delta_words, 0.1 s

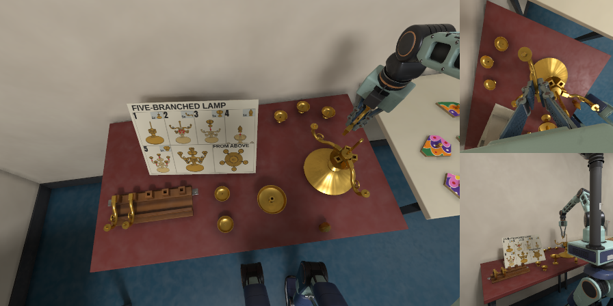R 365 587 373, 0 100 0, 69 0 -73, 11. Base. Camera 814, -4 90 43, 100 4 0

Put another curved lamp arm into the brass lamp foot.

R right 16 down 17 near 14 ccw 14 close 11 B500500500
